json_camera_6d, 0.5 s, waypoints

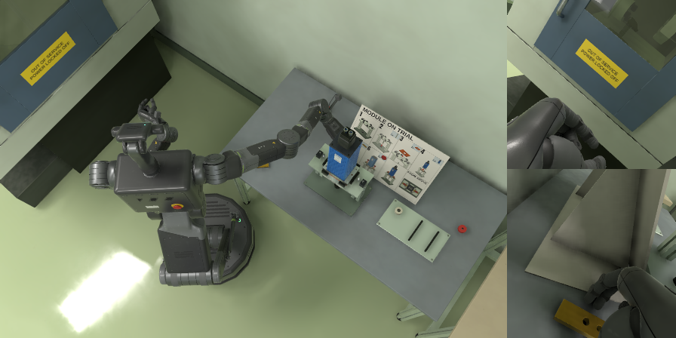R 420 -167 2197, 25 25 93, 62 70 -35, 46, tips 15 16 124, 24 77 125, 6 77 125, -10 41 66, -21 39 59. L -477 -309 2072, 0 -81 59, 100 -6 -8, 3, tips 15 -33 124, 16 -60 125, 6 -44 74, -10 -40 66, -22 -39 59. Base. Camera 2026, -10 -37 -92
{"right": {"position": [0.420, -0.167, 2.197], "rotation": [0.740, -0.672, -0.020, 0.624, 0.697, -0.355], "gripper": 0.046, "thumb": [0.015, 0.016, 0.124], "index": [0.024, 0.077, 0.125], "middle": [0.006, 0.077, 0.125], "ring": [-0.010, 0.041, 0.066], "little": [-0.021, 0.039, 0.059]}, "left": {"position": [-0.477, -0.309, 2.072], "rotation": [-0.098, -0.585, -0.805, 0.995, -0.059, -0.079], "gripper": 0.003, "thumb": [0.015, -0.033, 0.124], "index": [0.016, -0.060, 0.125], "middle": [0.006, -0.044, 0.074], "ring": [-0.010, -0.040, 0.066], "little": [-0.022, -0.039, 0.059]}, "base": [0.000, 0.000, 0.000]}

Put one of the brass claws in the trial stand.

{"right": {"position": [0.420, -0.166, 2.199], "rotation": [0.740, -0.673, -0.020, 0.624, 0.697, -0.353], "gripper": 0.025, "thumb": [0.015, 0.028, 0.124], "index": [0.024, 0.065, 0.125], "middle": [0.007, 0.066, 0.125], "ring": [-0.010, 0.040, 0.066], "little": [-0.021, 0.039, 0.059]}, "left": {"position": [-0.477, -0.309, 2.072], "rotation": [-0.099, -0.586, -0.804, 0.995, -0.059, -0.080], "gripper": 0.003, "thumb": [0.015, -0.033, 0.124], "index": [0.016, -0.060, 0.125], "middle": [0.006, -0.044, 0.074], "ring": [-0.010, -0.040, 0.066], "little": [-0.021, -0.039, 0.060]}, "base": [0.000, 0.000, 0.000]}
